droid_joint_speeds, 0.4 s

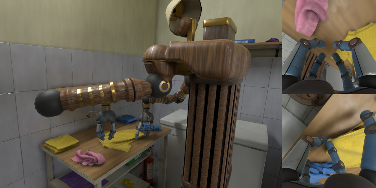R joints 60 64 -109 139 57 -98 82, 417 -159 48, 2 0 -100, 100 0 2, 0, tips 0 -21 180, 116 0 177, 2 -2 178, -116 0 177. L joints 58 83 -101 135 -103 88 78, 479 202 128, -1 0 -100, 100 0 -1, 40, tips 0 30 178, 30 0 179, 0 -30 179, -29 0 179. Torso joints 328. Base. Camera -290 898 592, 57 -80 -17, -81 -59 3

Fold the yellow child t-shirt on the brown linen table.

[0.01, -0.01, -0.02, 0.02, -0.01, 0.00, 0.01, 1.00, 0.000, 0.000, 0.000, 0.000, 0.000, 0.000, 0.000, 0.000, 0.000, 0.000, 0.000, 0.000, 0.00, 0.00, 0.00, -0.01, 0.00, 0.00, -0.01, 0.79, 0.000, 0.000, 0.000, 0.000, 0.000, 0.000, 0.000, 0.000, 0.000, 0.000, 0.000, 0.000, 0.000, 0.000, 0.000, 0.000]
